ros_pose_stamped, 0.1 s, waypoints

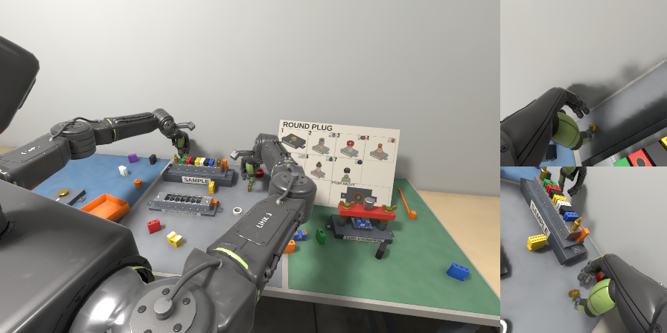R 678 -48 938, -1 -1 -100, 70 71 -1, 30, tips 15 24 124, 24 69 125, 7 69 125, -10 40 66, -22 39 60. L 736 289 950, 0 -1 -100, -97 -25 0, 28, tips 15 -25 125, 23 -68 125, 6 -68 125, -10 -41 66, -21 -39 60. Base. Camera -27 -326 1463, 79 31 -52, 37 -93 2
right_pose: {position: {x: 0.6778, y: -0.0477, z: 0.9375}, orientation: {x: -0.381, y: -0.924, z: 0.004, w: 0.003}}
right_gripper: {position: 0.0301}
right_thumb: {thumb_x: 0.0151, thumb_y: 0.0237, thumb_z: 0.1244}
right_index: {index_x: 0.0238, index_y: 0.0686, index_z: 0.1254}
right_middle: {middle_x: 0.0065, middle_y: 0.0689, middle_z: 0.1254}
right_ring: {ring_x: -0.0099, ring_y: 0.0403, ring_z: 0.0665}
right_little: {little_x: -0.0217, little_y: 0.0395, little_z: 0.0597}
left_pose: {position: {x: 0.7363, y: 0.2893, z: 0.9500}, orientation: {x: 0.790, y: -0.613, z: 0.006, w: 0.005}}
left_gripper: {position: 0.0280}
left_thumb: {thumb_x: 0.0147, thumb_y: -0.0254, thumb_z: 0.1245}
left_index: {index_x: 0.0233, index_y: -0.0683, index_z: 0.1254}
left_middle: {middle_x: 0.0059, middle_y: -0.0684, middle_z: 0.1251}
left_ring: {ring_x: -0.0097, ring_y: -0.0405, ring_z: 0.0659}
left_little: {little_x: -0.0212, little_y: -0.0390, little_z: 0.0596}
base: {forward: 0.0000, left: 0.0000, turn_left: 0.000}

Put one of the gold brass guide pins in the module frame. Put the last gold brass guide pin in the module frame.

right_pose: {position: {x: 0.6775, y: -0.0481, z: 0.9386}, orientation: {x: -0.383, y: -0.924, z: 0.003, w: 0.002}}
right_gripper: {position: 0.0289}
right_thumb: {thumb_x: 0.0151, thumb_y: 0.0245, thumb_z: 0.1239}
right_index: {index_x: 0.0237, index_y: 0.0684, index_z: 0.1254}
right_middle: {middle_x: 0.0065, middle_y: 0.0685, middle_z: 0.1255}
right_ring: {ring_x: -0.0099, ring_y: 0.0405, ring_z: 0.0665}
right_little: {little_x: -0.0215, little_y: 0.0395, little_z: 0.0596}
left_pose: {position: {x: 0.7370, y: 0.2894, z: 0.9443}, orientation: {x: 0.789, y: -0.615, z: 0.005, w: 0.003}}
left_gripper: {position: 0.0275}
left_thumb: {thumb_x: 0.0147, thumb_y: -0.0251, thumb_z: 0.1245}
left_index: {index_x: 0.0233, index_y: -0.0685, index_z: 0.1254}
left_middle: {middle_x: 0.0059, middle_y: -0.0686, middle_z: 0.1251}
left_ring: {ring_x: -0.0098, ring_y: -0.0399, ring_z: 0.0658}
left_little: {little_x: -0.0214, little_y: -0.0389, little_z: 0.0597}
base: {forward: 0.0000, left: -0.0002, turn_left: 0.000}
